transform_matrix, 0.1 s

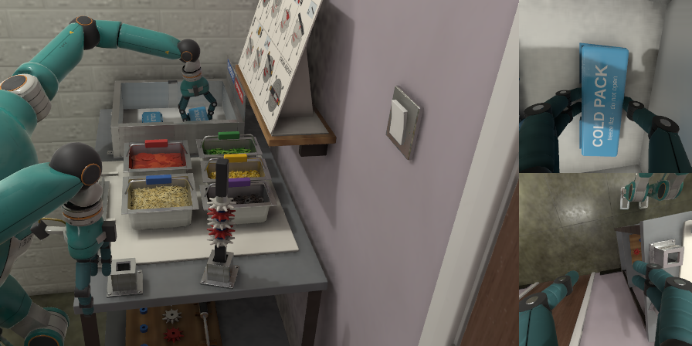R 364 -327 990, 0 0 -100, 0 100 0, 77, tips 0 -47 146, 12 46 147, -12 46 147. L 505 588 881, 14 15 -98, 98 15 16, 52, tips 0 30 148, 12 -38 148, -12 -38 148. Base. Camera 571 -1019 1631, 7 86 -51, 100 -6 5
right matrix: -1.000 0.003 0.004 0.364 0.003 1.000 0.004 -0.327 -0.004 0.004 -1.000 0.990; gripper: 0.077; thumb: 0.000 -0.047 0.146; index: 0.012 0.046 0.147; middle: -0.012 0.046 0.147
left matrix: -0.167 0.976 0.142 0.505 0.979 0.146 0.145 0.588 0.121 0.163 -0.979 0.881; gripper: 0.052; thumb: 0.000 0.030 0.148; index: 0.012 -0.038 0.148; middle: -0.012 -0.038 0.148
base: 0.000 0.000 0.000

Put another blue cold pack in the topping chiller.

right matrix: -1.000 0.003 0.004 0.364 0.003 1.000 0.004 -0.328 -0.004 0.004 -1.000 0.989; thumb: 0.000 -0.048 0.146
left matrix: -0.163 0.981 0.108 0.501 0.980 0.148 0.130 0.588 0.111 0.127 -0.986 0.881; gripper: 0.037; thumb: 0.000 -0.001 0.136; index: 0.012 -0.014 0.143; middle: -0.012 -0.014 0.143
